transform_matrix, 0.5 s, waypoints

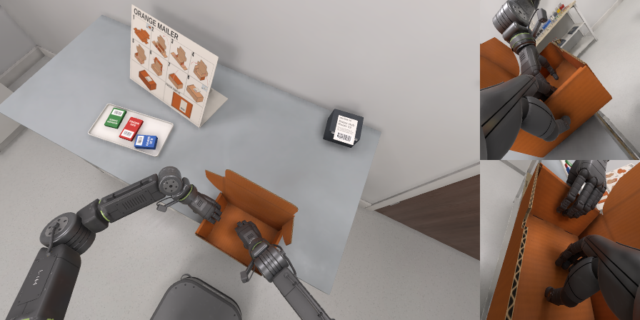R 491 -19 14, 1 0 -100, 49 87 1, 37, tips 12 17 104, 17 64 105, 4 68 105, -10 69 103, -23 70 92. L 494 121 41, 0 -18 -98, 9 98 -18, 15, tips 14 -32 101, 17 -60 105, 3 -60 105, -11 -59 103, -23 -57 92. Base. Camera 419 -18 851, 35 16 -92, 47 -88 2
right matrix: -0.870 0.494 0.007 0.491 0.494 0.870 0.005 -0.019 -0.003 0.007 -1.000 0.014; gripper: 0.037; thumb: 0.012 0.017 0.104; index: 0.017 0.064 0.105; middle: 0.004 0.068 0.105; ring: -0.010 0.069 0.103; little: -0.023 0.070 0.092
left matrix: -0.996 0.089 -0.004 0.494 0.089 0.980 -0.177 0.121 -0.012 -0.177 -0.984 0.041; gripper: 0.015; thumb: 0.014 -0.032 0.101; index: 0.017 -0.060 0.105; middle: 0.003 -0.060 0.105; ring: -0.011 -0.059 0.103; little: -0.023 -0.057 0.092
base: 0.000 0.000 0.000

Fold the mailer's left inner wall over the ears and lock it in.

right matrix: -0.867 0.498 -0.004 0.491 0.498 0.867 -0.004 -0.021 0.001 -0.006 -1.000 0.003; gripper: 0.043; thumb: 0.012 0.012 0.104; index: 0.018 0.066 0.105; middle: 0.003 0.067 0.105
left matrix: -0.996 0.085 -0.012 0.495 0.085 0.982 -0.171 0.127 -0.003 -0.172 -0.985 0.036; gripper: 0.000; thumb: 0.017 -0.057 0.088; index: 0.017 -0.036 0.097; middle: 0.004 -0.048 0.102; ring: -0.011 -0.053 0.101; little: -0.023 -0.055 0.091
base: 0.000 0.000 0.001
